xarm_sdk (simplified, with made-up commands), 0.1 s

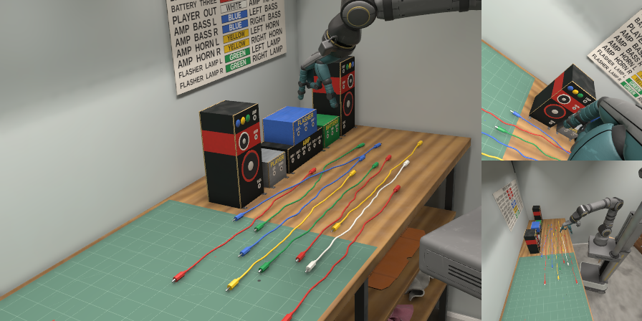R 411 224 349, 0 0 -100, 100 0 0, 60, tips 13 -11 103, 13 88 104, 5 37 63. Base. Camera -442 1013 664, 77 -53 -35, -59 -80 -7
arm.set_servo_cartesian([411.2, 224.4, 349.4, -179.9, 0.2, 90.0])
arm.set_gripper_position(634)
arm.move_thumb(12.7, -10.6, 103.2)
arm.move_index(13.0, 87.6, 104.3)
arm.move_middle(5.3, 36.7, 62.7)
base.move(0.0, 0.0, 0.0)

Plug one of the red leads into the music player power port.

arm.set_servo_cartesian([406.1, 223.6, 351.5, -180.2, 0.1, 90.0])
arm.set_gripper_position(631)
arm.move_thumb(12.6, -10.3, 103.3)
arm.move_index(13.7, 89.0, 104.3)
arm.move_middle(5.5, 36.2, 62.6)
base.move(11.8, -14.3, 2.1)
